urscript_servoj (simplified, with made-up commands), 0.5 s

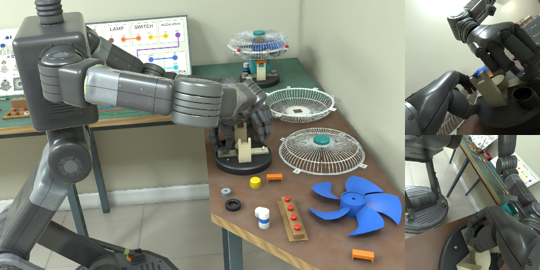R joints 87 41 -107 92 -55 58 100, 409 -121 48, -1 0 -100, -41 91 1, 16, tips 14 30 124, 24 61 125, 6 62 125, -10 42 56, -22 42 51. L joints 48 10 -53 62 110 -43 -75, 535 -111 51, 12 -61 -78, -15 77 -62, 29, tips 15 -25 124, 24 -69 125, 6 -69 126, -10 -40 66, -21 -39 60. Torso joints 312. Camera 110 -1194 688, 19 86 -47, 96 -26 -7
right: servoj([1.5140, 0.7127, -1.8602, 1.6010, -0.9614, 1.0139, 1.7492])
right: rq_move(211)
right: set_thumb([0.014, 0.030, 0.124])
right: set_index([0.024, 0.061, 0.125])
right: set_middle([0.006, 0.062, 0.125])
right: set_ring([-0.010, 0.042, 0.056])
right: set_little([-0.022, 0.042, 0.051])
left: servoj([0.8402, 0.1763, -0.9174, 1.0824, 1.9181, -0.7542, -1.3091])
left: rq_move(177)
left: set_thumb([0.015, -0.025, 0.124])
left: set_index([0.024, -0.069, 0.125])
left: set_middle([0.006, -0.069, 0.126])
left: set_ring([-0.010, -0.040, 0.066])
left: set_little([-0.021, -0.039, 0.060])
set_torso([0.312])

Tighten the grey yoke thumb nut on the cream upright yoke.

right: servoj([1.5160, 0.7295, -1.8628, 1.6207, -0.9718, 0.9820, 1.7793])
right: rq_move(205)
right: set_thumb([0.015, 0.029, 0.124])
right: set_index([0.024, 0.063, 0.126])
right: set_middle([0.006, 0.063, 0.126])
right: set_little([-0.021, 0.041, 0.051])
left: servoj([0.8336, 0.1725, -0.9154, 1.0678, 1.9183, -0.7567, -1.3271])
left: rq_move(134)
left: set_thumb([0.012, -0.009, 0.126])
left: set_index([0.024, -0.069, 0.126])
left: set_ring([-0.010, -0.040, 0.065])
